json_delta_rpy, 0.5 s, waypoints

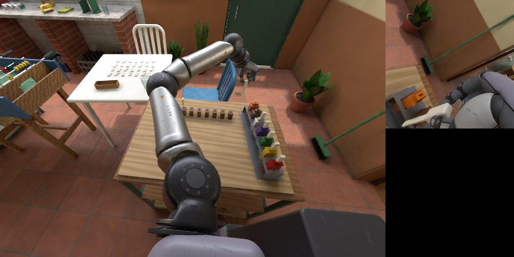R -136 -660 1035, -9 3 -100, -94 -34 7, 6, tips 14 25 104, 14 50 105, 5 38 53, -8 36 47. Base. Head -85 52. Camera 56 -78 1419, 5 -61 -79, -100 -9 0

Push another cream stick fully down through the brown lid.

{"arm": {"position": {"x": -95.5, "y": 28.5, "z": -11.3}, "rotation": {"roll": -2.8, "pitch": -5.4, "yaw": -14.8}, "grip": 0.00, "thumb": {"thumb_x": 2.3, "thumb_y": 16.0, "thumb_z": -5.1}, "index": {"index_x": 1.7, "index_y": -14.5, "index_z": -5.8}, "middle": {"middle_x": 0.0, "middle_y": 0.0, "middle_z": -0.1}, "ring": {"ring_x": 0.0, "ring_y": -0.8, "ring_z": 0.7}}, "base": {"forward": 0.2, "left": 0.1, "turn_left": 0.0}, "head": {"pan": 0.5, "tilt": 0.0}}
